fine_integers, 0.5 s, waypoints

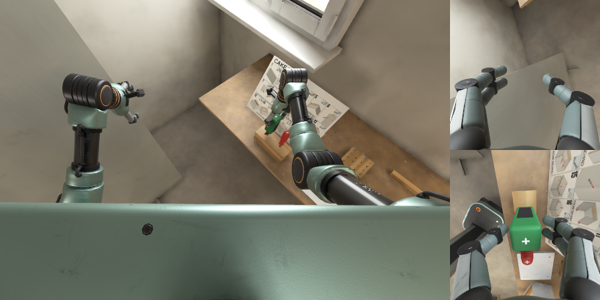R 588 -212 200, 1 3 -100, 65 -76 -2, 56, tips 0 -37 146, 12 36 146, -12 36 147. L 528 323 376, 54 9 -84, -81 -23 -54, 60, tips 0 39 145, 12 -38 147, -12 -38 147. Base. Camera 115 1 893, 42 0 -91, 1 -100 0
58753,-21246,20049,-29246,-10786,-261,5642,0,-3717,14570,1152,3623,14647,-1151,3645,14656,52828,32295,37648,-21176,16264,-5392,5951,0,3907,14501,1151,-3752,14654,-1152,-3756,14667,0,0,0

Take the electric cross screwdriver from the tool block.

58817,-21158,14983,-29248,-10793,-326,5701,0,-3778,14569,1152,3643,14645,-1152,3695,14641,52834,32320,37636,-21176,16264,-5390,6061,0,3969,14500,1151,-3780,14656,-1152,-3871,14666,-5,-5,4
